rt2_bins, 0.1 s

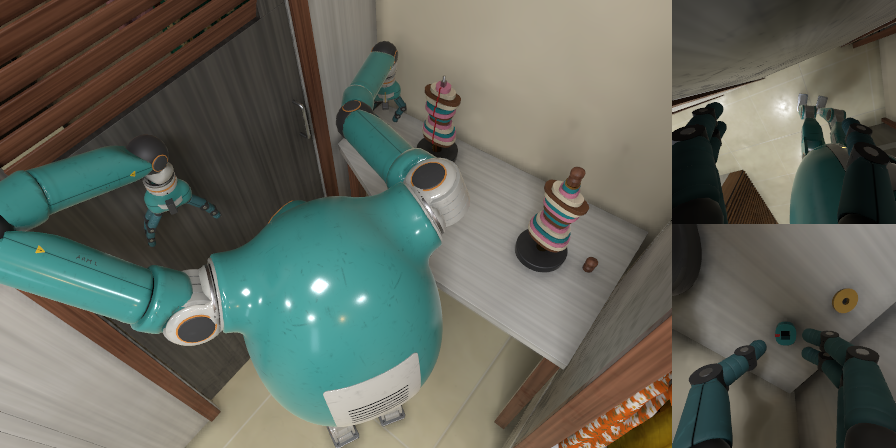R 575 -384 49, 0 0 -100, 37 93 0, 39, tips 0 -28 145, 12 28 147, -12 28 147. L 267 245 277, 6 8 -100, 6 -100 -8, 126, tips 0 75 145, 12 -74 147, -12 -74 147. Base. Camera -437 67 1113, 55 -13 -82, -37 -92 -10

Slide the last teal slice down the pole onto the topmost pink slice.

0 128 128 127 128 128 125 176 128 128 128 128 128 128 128 128 128 128 128 128 128 128 128 0 128 128 128 128 128 128 128 128 128 128 128 128
